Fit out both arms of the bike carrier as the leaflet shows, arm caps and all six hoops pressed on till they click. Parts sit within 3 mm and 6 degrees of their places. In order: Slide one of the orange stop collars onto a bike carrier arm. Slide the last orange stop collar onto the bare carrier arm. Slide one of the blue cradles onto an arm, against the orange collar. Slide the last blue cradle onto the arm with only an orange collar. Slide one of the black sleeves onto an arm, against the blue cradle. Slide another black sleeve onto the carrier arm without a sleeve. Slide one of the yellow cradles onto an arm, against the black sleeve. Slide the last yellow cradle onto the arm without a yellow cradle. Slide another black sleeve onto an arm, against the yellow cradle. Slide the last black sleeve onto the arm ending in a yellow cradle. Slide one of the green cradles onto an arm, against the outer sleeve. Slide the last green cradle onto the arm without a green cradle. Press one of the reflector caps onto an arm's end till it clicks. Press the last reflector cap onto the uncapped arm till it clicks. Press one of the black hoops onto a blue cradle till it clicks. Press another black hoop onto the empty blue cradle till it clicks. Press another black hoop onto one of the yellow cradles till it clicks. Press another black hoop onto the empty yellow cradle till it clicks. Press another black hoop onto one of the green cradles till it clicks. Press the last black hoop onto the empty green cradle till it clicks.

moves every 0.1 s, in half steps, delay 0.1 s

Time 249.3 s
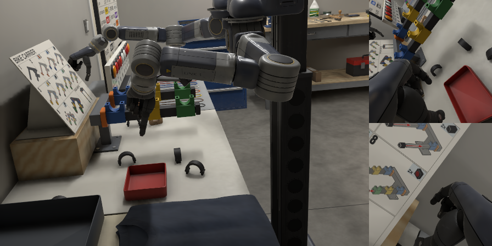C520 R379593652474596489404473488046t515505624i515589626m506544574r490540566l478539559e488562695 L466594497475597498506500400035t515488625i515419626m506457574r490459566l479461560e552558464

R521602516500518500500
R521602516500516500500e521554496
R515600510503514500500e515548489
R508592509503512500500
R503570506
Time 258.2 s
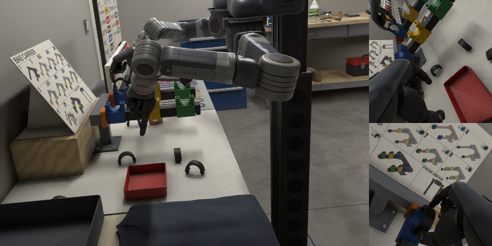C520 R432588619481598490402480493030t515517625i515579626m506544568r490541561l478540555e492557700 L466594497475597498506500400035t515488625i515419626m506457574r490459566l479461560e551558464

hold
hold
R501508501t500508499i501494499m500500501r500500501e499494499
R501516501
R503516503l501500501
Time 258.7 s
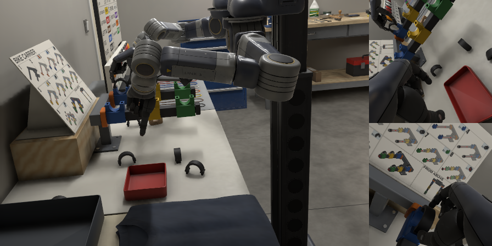C520 R432589619481598490402480493030t515517624i515579625m506544569r490541561l478540555e492556700 L466594497475597498506500400035t515488625i515419626m506457574r490459566l479461560e551558464

R501520501501500499500t500507499i500493500
R500522500i500491499m500500501r500500501
R500522500
R500522503
R500520503
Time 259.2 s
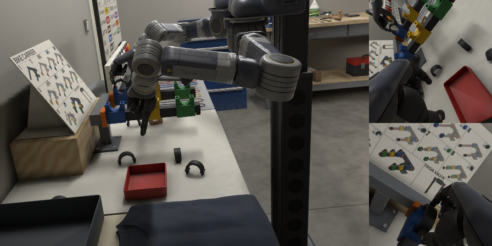C520 R433590618480598491402480493030t515518624i514581625m506544570r490541562l479540556e492557700 L467594497475597498506500400035t515488625i515419626m506457574r490459566l479461560e551558464

R500510503
R500502503
R501494501
R501490501
R501490501t501508499i501493500
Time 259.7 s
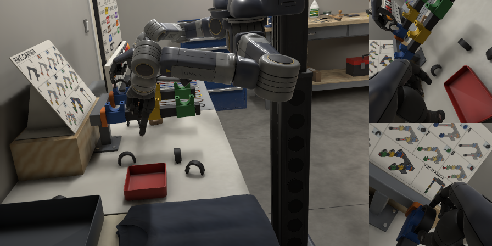C520 R432589618482598491402481493030t515517624i515579625m506544570r490541562l479540556e491556700 L466594497475597498506500400035t515488625i515419626m506457574r490459566l479461560e551558464

Ri501494500
R504496502t501509499
Rt501509499i501495500
Ri500494499
Rt500505500i500495500
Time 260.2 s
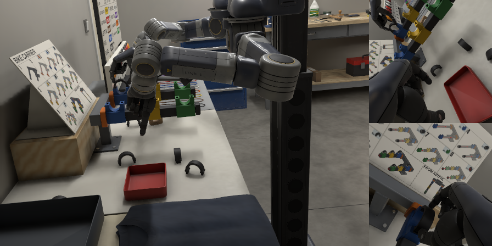C520 R432588619481598491402481493027t515519624i515577625m506544570r490541562l479540556e491556700 L466594497475597498506500400035t515488625i515419626m506457574r490459566l479461560e551558464

R501502501t500502500i500499500
R501504501t500499500i500501500
Rt500498500i500502500
R501504501t500497500i500503500
Rt500496500i500504500
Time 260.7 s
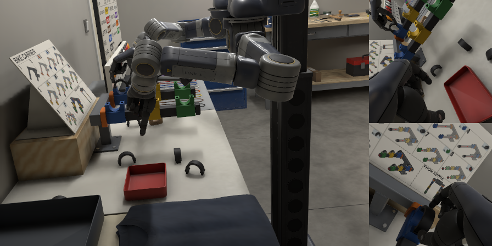C520 R432589619481598491402481493031t515516624i515580625m506544570r490541562l479540556e491556700 L466594497475597498506500400035t515488625i515419626m506457574r490459566l479461560e551558464

Rt500486500i500513500m500500502r500500502l500500501
Ri500510500m500500503l500500502
Ri500505500r500500502
Rt500498500m500500502r500500502l500500502
R503490503 L497500500500498500500t500508500i500491500
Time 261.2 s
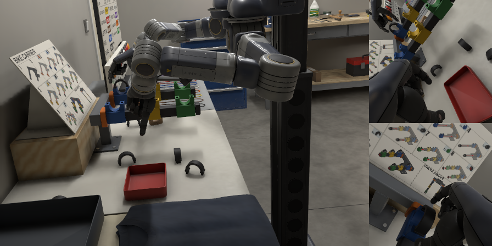C520 R432589619481598491402481493050t515503624i515591626m506544573r490541565l479540559e491556700 L466594497475597498506500400035t515488625i515419626m506457574r490459566l479461560e551558464

R507476504r500499501 L487504498500492500500t500510500i500490500
R515464522e518480519 L472510493500482500500
R524458549e544478535 L458516490500472500500
R516480570e565496543 L449518490500466500500
R493520578e571524538 L448518491499464501500
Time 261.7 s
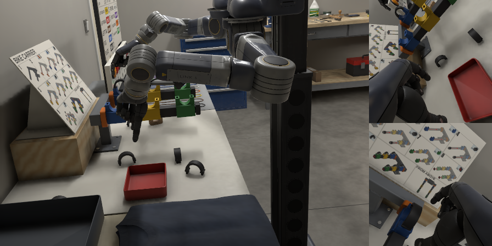C520 R436582628481598491402481493049t515503624i515590626m506544574r490540566l479540559e500553707 L457597495476597494526500403050t515498625i515409626m506457574r490459566l479461560e548559464

R478540567e559536525 L449518490499464501500
R479536547e538526514 L449518490500464500500
R488520525 L451518488500464500500
R497508508 L454518488500462503500
L455516490500462503500e476494501
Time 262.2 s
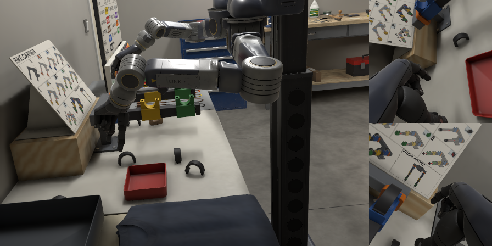C520 R431589639482598491402481493049t515503624i515590626m506544574r490540566l479540559e510559710 L443603491480597486557500418050t515498625i515409626m506457574r490459566l479461560e541559464

L456516491499464501500e475486499
L455514490499464501500e470486500
L455516490500462500500e466488502
L455516490500464500500e465490503
R501498501 L455516490499464501500e463488504
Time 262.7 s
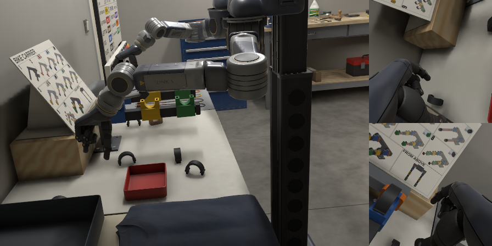C520 R431589639482598491402481493049t515503624i515590626m506544574r490540566l479540559e510559710 L430608488486597480582500443050t515498625i515409626m506457574r490459566l479461560e533556464

L455516490499464501500e457488507
L455518490499462501500e454494510
L454518488500462500500e447496514
L452518487500464500500e447498517
L452522487499464501500e443500521
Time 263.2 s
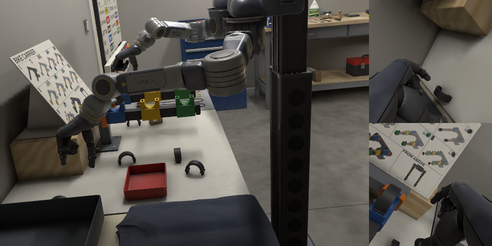C520 R431589639481598491402481493049t515503624i515590626m506544574r490540566l479540559e510559710 L417613484494597476597499475050t515498625i515409626m506457574r490459566l479461560e520554467

L452526487499462501500
L454534486500464500500
L460544483500466500500
L472546485499474501500
L486540488499488501500
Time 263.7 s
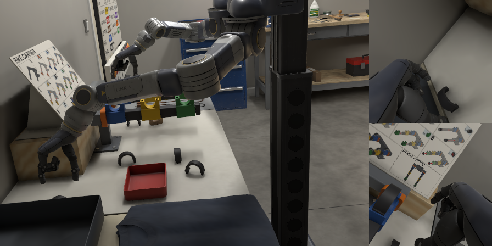C520 R431589639481598491402481493049t515503624i515590626m506544574r490540566l479540559e510559710 L405623480502597476600499506050t515498625i515409626m506457574r490459566l479461560e506558474

L497528491
hold
hold
hold
hold
L501510499t500496500i500504500
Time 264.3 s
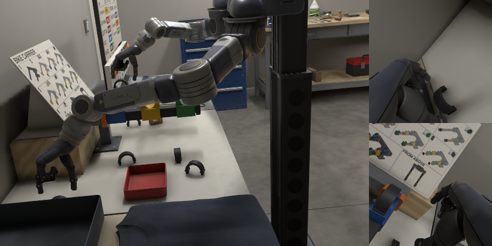C520 R431589639481598491402481493049t515503624i515590626m506544574r490540566l479540559e510559710 L405627479502597475600500507050t515498625i515409626m506457574r490459566l479461560e505560475

L502522496e494508505
L502532493i500504500e496512507
L502532490t500497500i500504500e494518508
L503530492t500497500i500504500e498516507
L503524494t500497500i500504500
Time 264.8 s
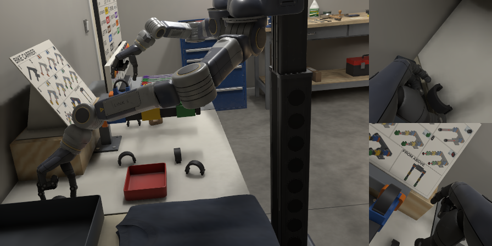C520 R431589639481598491402481493049t515503624i515590626m506544574r490540566l479540559e510559710 L405634477502597475600500507043t515493625i515415626m506457574r490459566l479461560e504564477

L503512497t500497500i500504500
Lt500497500i500505500
Lt500497500i500505500
Lt500497500i500505500
Lt500501500i500501500
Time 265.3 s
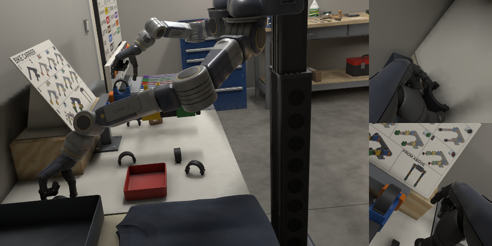C520 R431589639481598491402481493049t515503624i515590626m506544574r490540566l479540559e510559710 L405637477502597475600500507035t515490625i515422626m506457574r490459566l479461560e505565477

Lt500494499i500506499m500500499l500500499
Lt500487499i501512498m500500497r500500497l500500497
Lt501482498i502517497l501500497
L501496501m500500497r500500497
L501488501t501481498i502518497m500500497r500500497l501499497
L501474501m500500497
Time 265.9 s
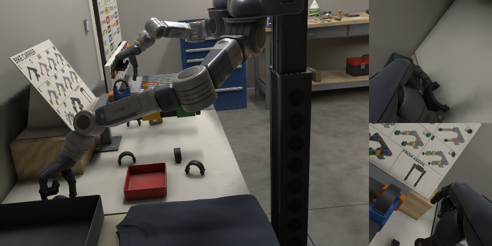C520 R431589639481598491402481493049t515503624i515590626m506544574r490540566l479540559e510559710 L405636477502597475600500507033t515488624i516424625m506457570r490459562l480461556e505564477

L503450503m500500497r500500497l500500498
L503430503m500500497r500500497l500500498
L503422503e499458490
L501426501m500500497r500499498l500499498e500456492
L501444499
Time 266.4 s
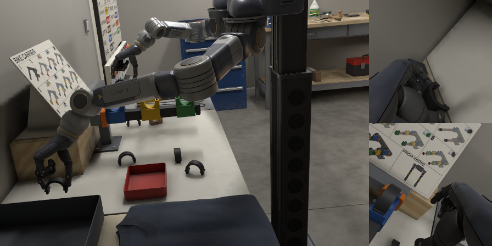C520 R431589639481598491402481493049t515503624i515590626m506544574r490540566l479540559e510559710 L405619477502597475600500507033t515488625i516424625m506457565r491459558l479460552e506555474

L503466497
L503484497m500499499r499499499l500499499
hold
hold
L501498501
hold
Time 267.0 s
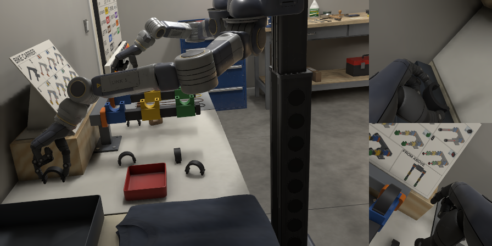C520 R431589639481598491402481493049t515503624i515590626m506544574r490540566l479540559e510559710 L405614477502597475600500507033t515488625i516424625m506456563r490458556l478459551e506553473

hold
B498498500
B491493500
B482485500
B472477500
B464470499
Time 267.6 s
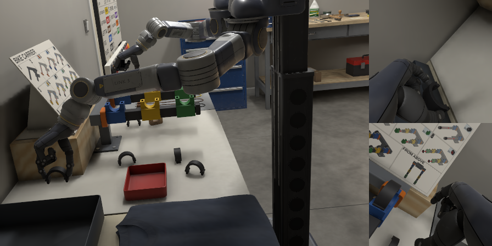C520 R435589642482598492402481493049t515503624i515590626m506544574r490540566l479540559e517559717 L409615481502597476600499507033t515488625i516424625m506456563r490458556l478459551e513553479

B458465499
B454461499
B452460500
B452460500
B454461499
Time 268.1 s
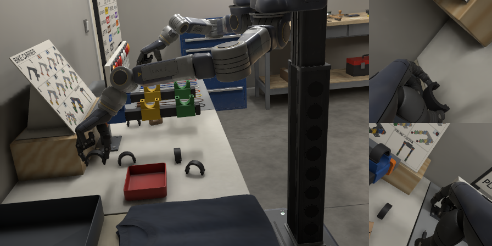C520 R460589665481598491402481494049t515503624i515590626m506544574r490540566l479540559e541559739 L433614504502597475600500507033t515488625i516424625m506456563r490458556l478459551e537553502

B458464499
B463470500
Lt502481497m500499499r500499499l500499500 B470476500
B479482499
B488490500
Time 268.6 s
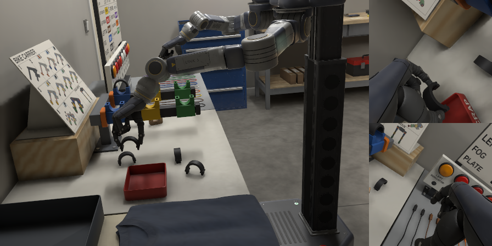C520 R479589684481598491402481494049t515503624i515590626m506544574r490540566l479540559e558559756 L452614522502597475600500506034t516488625i516424625m506455563r490457556l478458551e554553519

hold
hold
hold
hold
hold
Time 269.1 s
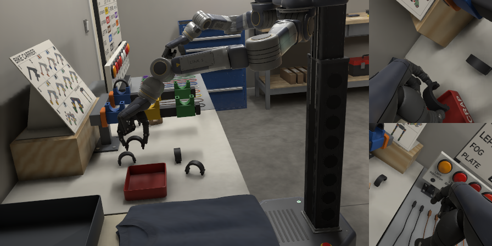C520 R480589685482598491402481494049t515503624i515590626m506544574r490540566l479540559e559559757 L453615523502597475600499506034t516488624i516423625m506455562r490457556l478458551e555553519

hold
hold
hold
hold
hold
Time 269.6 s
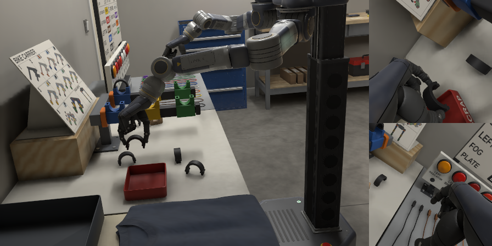C520 R481589685481598491402481494049t515503624i515590626m506544574r490540566l479540559e559559757 L454614523502597475600500506034t516488624i516423625m506455562r490457556l478458551e555553520

L503484503
L501466504
L497442511
L491426525
L479424545e470460517
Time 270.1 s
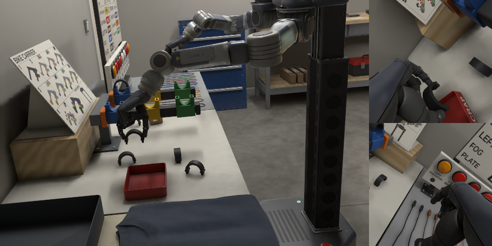C520 R481589685481598491402481494049t515503624i515590626m506544574r490540566l479540559e560559757 L453606525502597475600500507034t516488624i516423625m506455562r490457556l478458551e554548520

L471430560e458460528
L466438570e452464537
L466442572e449470542
L465444574500502500500e450474546
L465446574e452474551
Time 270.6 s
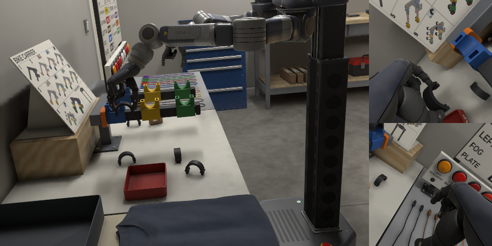C520 R481589685481598491402481494049t515503624i515590626m506544574r490540566l479540559e559559757 L444588542502597475600500506034t516488624i516423625m506455562r490457556l478458551e542539529

L465450574e450476558
L465456574e451480562
L469484564e458494555
L477516549e469508543
L489530527
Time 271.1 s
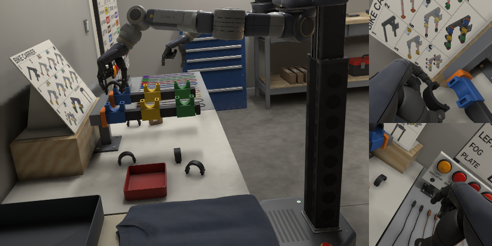C520 R481589685481598491402481494049t515503624i515590626m506544574r490540566l479540559e560559757 L434579561502597475600499506034t516488624i516423625m506455562r490457556l478458551e531535543

L497528508
L503518500
hold
hold
hold
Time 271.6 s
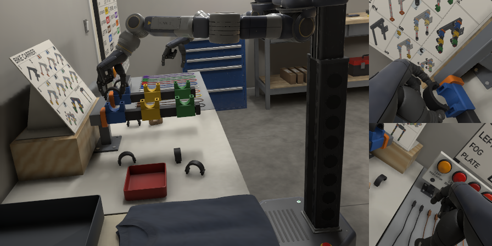C520 R481589685481598491402481494049t515503624i515590626m506544574r490540566l479540559e560559757 L433585564502597475600500506034t516488624i516423625m506455562r490457556l478458551e530537544

L503502497499502499500
L504506496499502496500
L504510499
L503512500
L503512500
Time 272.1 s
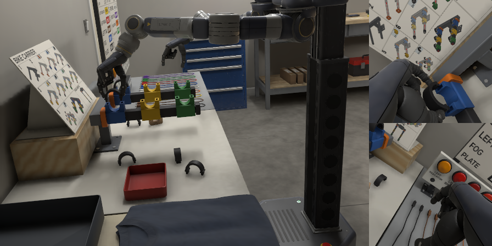C520 R481589685481598491402481494049t515503624i515590626m506544574r490540566l479540559e560559757 L433587563503597475600498505034t516488624i516423625m506455562r490457556l478458551e530538544

L503512500
L504508499
L503506497
hold
L503500500
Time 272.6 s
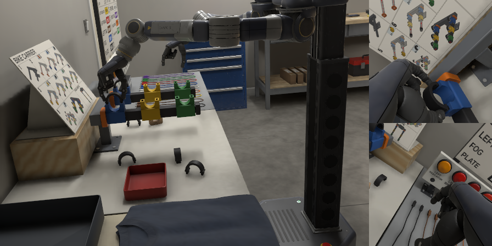C520 R481589685481598491402481494049t515503624i515590626m506544574r490540566l479540559e560559757 L434589563503597475600498505034t516488624i516423625m506455562r490457556l478458551e530540544

hold
L503498500
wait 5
L503506497t501474495i502526493m500500501
L503514497t501469493i503530491
L503516500t502468493i504532491
L503518500
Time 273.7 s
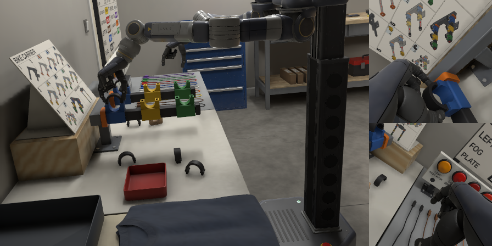C520 R481589685481598491402481494049t515503624i515590626m506544574r490540566l479540559e560559757 L434590563503597475600498505033t515488624i514424625m506455563r490457556l478458551e530540544

L503522497i504531491
L503524497
L503524497
L502520496
L503512494
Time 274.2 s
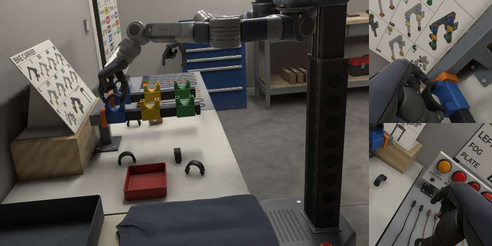C520 R481589686481598491402481494049t515503624i515590626m506544574r490540566l479540559e559559757 L434591564502597474600499505034t513488624i514424625m506455563r490457556l478458551e530541544

L503502494
L502496496
L503490497
Lt503466492m500500499
L504492499
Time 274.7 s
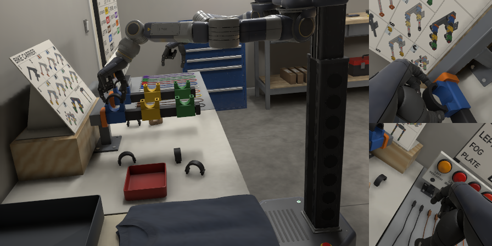C520 R480589685482598491402481494049t515503624i515590626m506544574r490540566l479540559e559559757 L433590563504597475600497505033t515488624i514425625m506455563r490457556l478458551e530541544

hold
hold
Lt501467493
L503496497t500483498i502516497
L503498497t500500499i500500501
L504500499t500501500i500498500
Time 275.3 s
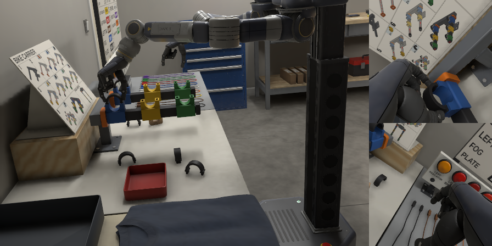C520 R481589685481598491402481494049t515503624i515590626m506544574r490540566l479540559e560559757 L433590563503597475600498505035t515489624i514424625m506455562r490457556l478458551e530541544

Lt500502500i500498500
Lt500503500i500497499
Lt500506500i500492500m500501503r500501502l500501501
Lt500508500i500488500m500501506r500503503l501502505
Lt500505500i501490500r500502506l500501503
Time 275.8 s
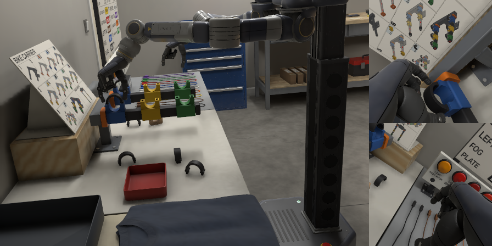C520 R481589685481598491402481494049t515503624i515590626m506544574r490540566l479540559e560559757 L434590563503597474600498505046t515496624i514414625m506456565r490459558l478459553e530541544

Li501495500m500500506r500501504l501501505
L503496500i501498500m500500506l501501504
L503484503r500500502e496488507
L501468501501500501500m500500503r500500502l500500502e496480507
L505456482510498502500r500500502
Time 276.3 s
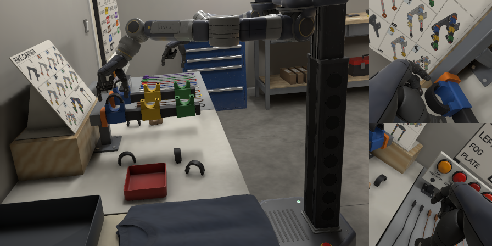C520 R481589685481598491402481494049t515503624i515590626m506544574r490540566l479540559e560558757 L433587564503597475600498505050t515498624i515409625m506456574r490460563l479461558e530538544

L510460458520494504500r500500502l500500501
L516500438528492507500r500500502
L518544431534490507500
L521566434535490505500e541558450
L522572447535492505500e541562459
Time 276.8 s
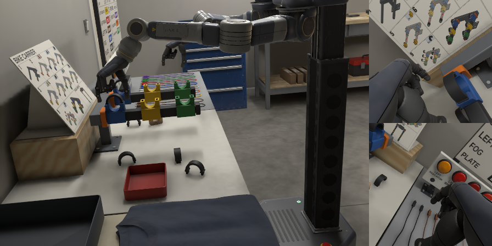C520 R481589685481598491402481494049t515503624i515590626m506544574r490540566l479540559e560559757 L437591549500600501599500512050t515498624i515409625m506456574r490460566l478461559e539546532

L521572455535490508500e542570466
L521574458535490508500e538570476
L521578458535490505500
L521584458535490505500
L518590472532492505500
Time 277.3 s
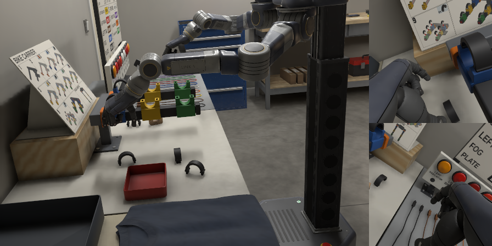C520 R481589685481598491402481494049t515503624i515590626m506544574r490540566l479540559e560559757 L442612539492594534598501521050t515498624i515409625m506456574r490460566l478461559e550565526

L513590488528492507500
L507570502515494505500
L503542509504498502500e495518513
L500518508
L501504504
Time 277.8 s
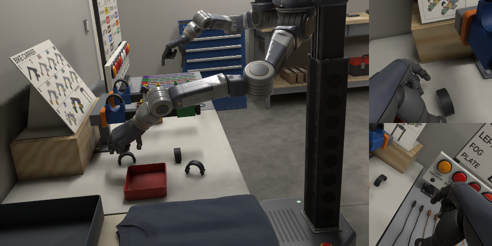C520 R481589685481598491402481494049t515503624i515590626m506544574r490540566l479540559e560559757 L443628539488588545597500525050t515498624i515409625m506456574r490460566l478461559e552576529

hold
hold
L501508507t500495500i500505500
L500518511t500494500
L498526515i500505500
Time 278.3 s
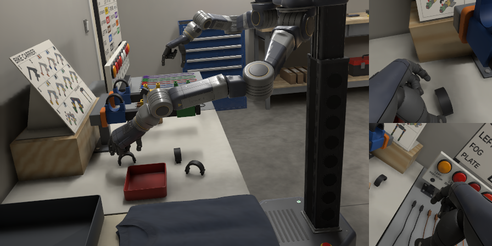C520 R481589685481598491402481494049t515503624i515590626m506544574r490540566l479540559e560559757 L443630540488588545597500525045t515494624i515413625m506456574r490460566l478461559e552577530

L498528515t500495500i500505500
L498528515t500495500i500505500
L500522514i500505500
L501510507t500496500i500505500
Lt500497500i500505500
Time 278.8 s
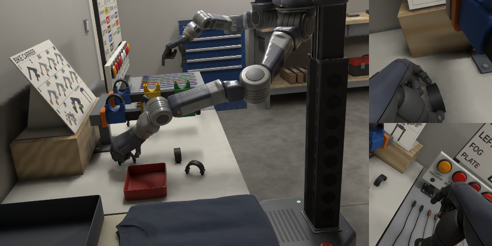C520 R481589685481598491402481494049t515503624i515590626m506544574r490540566l479540559e560559757 L442637543488588545597500525035t515488624i515420625m506456574r490460566l478461559e550580533

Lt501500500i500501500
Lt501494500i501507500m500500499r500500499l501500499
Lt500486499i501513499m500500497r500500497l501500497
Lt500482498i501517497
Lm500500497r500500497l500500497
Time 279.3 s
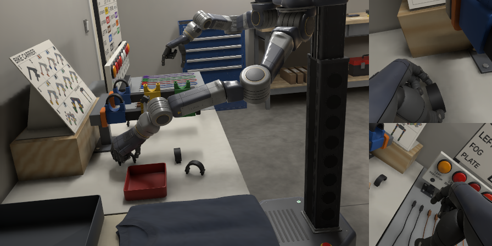C520 R481589685481598491402481494049t515503624i515590626m506544574r490540566l479540559e560559757 L442637543488588545597500525032t515486625i515422626m506456572r490460563l479460557e550580533

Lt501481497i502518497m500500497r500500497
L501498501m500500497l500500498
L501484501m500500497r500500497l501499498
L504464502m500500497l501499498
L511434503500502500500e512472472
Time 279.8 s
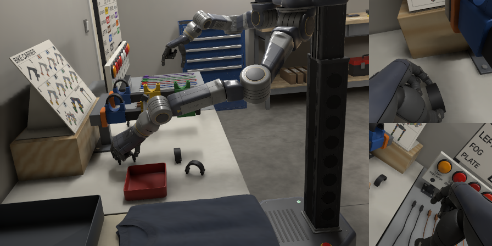C520 R481589685481598491402481494049t515503624i515590626m506544574r490540566l479540559e560559757 L442633543488588545597500525020t516478624i516431625m506456567r490460559l479460554e551579532

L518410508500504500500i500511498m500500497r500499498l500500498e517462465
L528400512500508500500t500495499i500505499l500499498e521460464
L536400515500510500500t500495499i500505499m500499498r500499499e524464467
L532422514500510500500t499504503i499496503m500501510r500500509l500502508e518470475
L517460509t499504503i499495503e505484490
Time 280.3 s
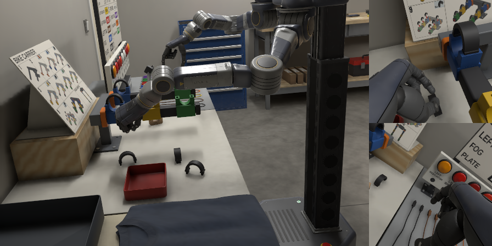C520 R481589685481598491402481494049t515503624i515590626m506544574r490540566l479540559e560559757 L449609546491589545598501519002t516466622i516442623m506456566r491460560l479460554e558569522

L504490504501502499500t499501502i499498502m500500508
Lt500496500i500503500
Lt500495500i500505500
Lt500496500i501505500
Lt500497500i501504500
